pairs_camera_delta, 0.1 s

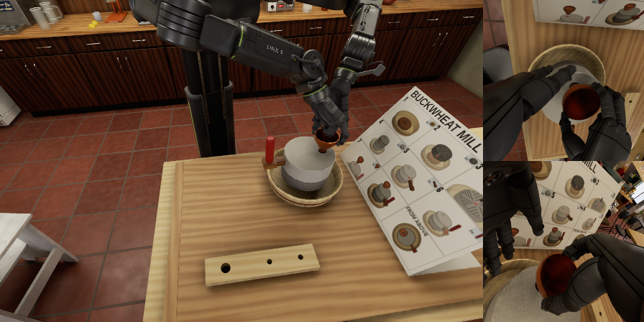R 241 -72 664, 1 69 72, 79 43 -43, 60, tips 13 4 105, 20 76 105, 5 77 105, -9 36 47, -18 35 43. L 244 -117 661, -57 76 -32, -18 -49 -85, 40, tips 58 -74 73, 29 -122 79, 5 -131 83, -19 -123 80, -41 -103 70. Base. Camera 633, -2 -69 -73

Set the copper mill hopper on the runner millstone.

R: position x=+0 y=+0 z=+1 rotation rx=+0.0 ry=-0.1 rz=+0.0 grip=-15 thumb thumb_x=+1 thumb_y=+19 thumb_z=-2 index index_x=-1 index_y=-9 index_z=+0 middle middle_x=+0 middle_y=-10 middle_z=-1 ring ring_x=+0 ring_y=-1 ring_z=+0 little little_x=+1 little_y=-1 little_z=+1 | L: position x=+0 y=+0 z=+0 grip=-1 thumb thumb_x=+0 thumb_y=+0 thumb_z=+0 index index_x=+0 index_y=-1 index_z=-2 middle middle_x=+0 middle_y=-1 middle_z=-2 ring ring_x=+0 ring_y=+0 ring_z=-1 little little_x=+0 little_y=+0 little_z=-1 | base forward=+0 left=+0 turn_left=+0.0
